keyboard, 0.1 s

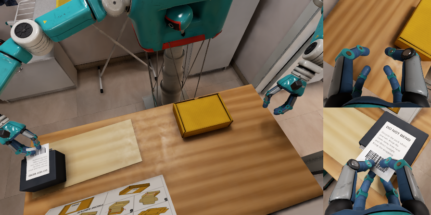R -478 623 174, 56 72 -41, -83 48 -28, 9, tips 0 -15 123, 16 0 122, 0 7 123, -8 0 123. L 403 548 306, -42 79 -45, -90 -43 8, 44, tips 0 29 123, 28 0 123, 0 -29 123, -28 0 123. Base. Camera 708, -1 87 49, 100 1 0

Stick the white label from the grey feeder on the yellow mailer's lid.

R> a2 r1 w4 x9 thumb 0 1 -1 index 0 0 -1 middle 0 -1 -1 ring 2 0 -1
